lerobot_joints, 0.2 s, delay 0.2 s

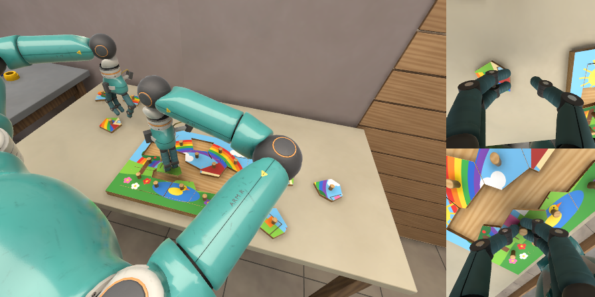R joints 127 39 -66 111 -80 99 40, 401 27 832, 0 -1 -100, -48 -88 1, 2, tips 0 -10 145, 12 7 147, -12 11 147. L joints 121 97 -76 111 -75 91 -40, 484 337 829, 0 -1 -100, 13 -99 1, 31, tips 0 25 145, 12 -24 146, -12 -23 146. Torso joints 272. Base. Camera 124 -325 1325, 61 37 -70, 57 -82 6
{"right_j1.pos": 127.1, "right_j2.pos": 38.8, "right_j3.pos": -66.1, "right_j4.pos": 110.5, "right_j5.pos": -80.0, "right_j6.pos": 98.8, "right_j7.pos": 39.7, "right_grip.pos": 2, "right_thumb_x.pos": 0.0, "right_thumb_y.pos": -10.3, "right_thumb_z.pos": 145.4, "right_index_x.pos": 11.5, "right_index_y.pos": 7.5, "right_index_z.pos": 146.7, "right_middle_x.pos": -11.5, "right_middle_y.pos": 10.7, "right_middle_z.pos": 146.8, "left_j1.pos": 120.5, "left_j2.pos": 96.9, "left_j3.pos": -76.2, "left_j4.pos": 110.9, "left_j5.pos": -75.2, "left_j6.pos": 90.9, "left_j7.pos": -40.3, "left_grip.pos": 25, "left_thumb_x.pos": 0.0, "left_thumb_y.pos": 24.5, "left_thumb_z.pos": 145.0, "left_index_x.pos": 11.5, "left_index_y.pos": -23.6, "left_index_z.pos": 146.2, "left_middle_x.pos": -11.5, "left_middle_y.pos": -23.4, "left_middle_z.pos": 146.5, "t1.pos": 272.4, "forward.pos": 0.0, "left.pos": 0.0, "turn_left.pos": 0.0}

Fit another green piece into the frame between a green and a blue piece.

{"right_j1.pos": 126.3, "right_j2.pos": 35.6, "right_j3.pos": -67.7, "right_j4.pos": 109.3, "right_j5.pos": -82.0, "right_j6.pos": 97.1, "right_j7.pos": 42.9, "right_grip.pos": 0, "right_thumb_x.pos": 0.0, "right_thumb_y.pos": -9.1, "right_thumb_z.pos": 144.9, "right_index_x.pos": 11.5, "right_index_y.pos": 6.7, "right_index_z.pos": 146.2, "right_middle_x.pos": -11.5, "right_middle_y.pos": 9.7, "right_middle_z.pos": 146.1, "left_j1.pos": 119.8, "left_j2.pos": 100.5, "left_j3.pos": -80.6, "left_j4.pos": 94.0, "left_j5.pos": -76.4, "left_j6.pos": 90.7, "left_j7.pos": -37.5, "left_grip.pos": 24, "left_thumb_x.pos": 0.0, "left_thumb_y.pos": 24.4, "left_thumb_z.pos": 145.0, "left_index_x.pos": 11.5, "left_index_y.pos": -23.5, "left_index_z.pos": 146.2, "left_middle_x.pos": -11.5, "left_middle_y.pos": -22.9, "left_middle_z.pos": 146.2, "t1.pos": 273.8, "forward.pos": 0.0, "left.pos": 0.0, "turn_left.pos": 0.0}
